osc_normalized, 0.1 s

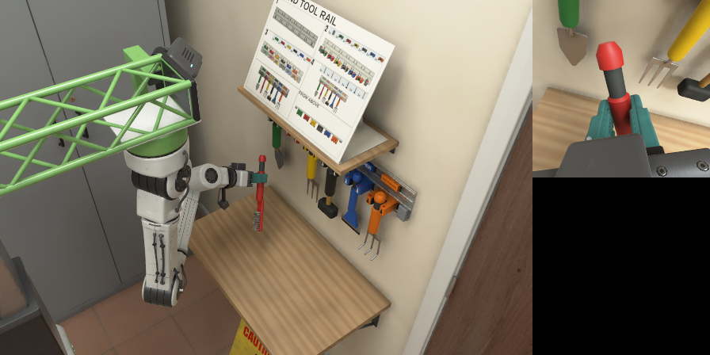R 699 151 292, 89 1 -47, 23 -88 41, 23. Base. Camera 54 -841 1375, 41 61 -68, 83 -56 0

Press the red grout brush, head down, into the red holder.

[0.077, 0.011, 0.073, 0.119, -0.129, -0.038, 1.00, 0.000, 0.000, 0.000]
